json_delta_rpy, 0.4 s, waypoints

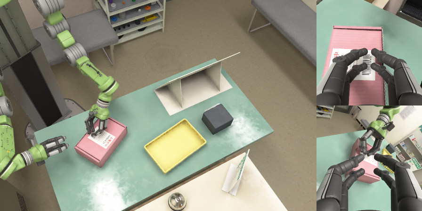R 523 -171 1028, 14 94 -33, 73 13 67, 20, tips 18 -18 147, 18 18 147, -18 17 147, -18 -18 147. L 547 -25 949, 11 -63 -77, -98 -18 0, 6, tips 19 11 147, 18 -11 147, -18 -11 146, -18 11 146. Base. Camera 1200 -339 2266, -33 41 -85, 75 66 3

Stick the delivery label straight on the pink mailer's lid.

{"right": {"position": {"x": 0.0, "y": 0.2, "z": -0.1}, "grip": 0.15, "thumb": {"thumb_x": 0.0, "thumb_y": 0.8, "thumb_z": -0.2}, "index": {"index_x": 0.0, "index_y": 0.1, "index_z": 0.0}, "middle": {"middle_x": 0.0, "middle_y": -0.7, "middle_z": 0.3}, "ring": {"ring_x": 0.0, "ring_y": 0.0, "ring_z": -0.2}}, "left": {"position": {"x": 0.3, "y": 0.1, "z": -9.4}, "rotation": {"roll": -0.1, "pitch": 0.0, "yaw": 0.0}, "thumb": {"thumb_x": 0.0, "thumb_y": -0.1, "thumb_z": 0.0}, "index": {"index_x": 0.0, "index_y": -0.3, "index_z": 0.1}, "middle": {"middle_x": 0.0, "middle_y": 0.1, "middle_z": 1.1}, "ring": {"ring_x": 0.0, "ring_y": -0.1, "ring_z": 0.8}}}
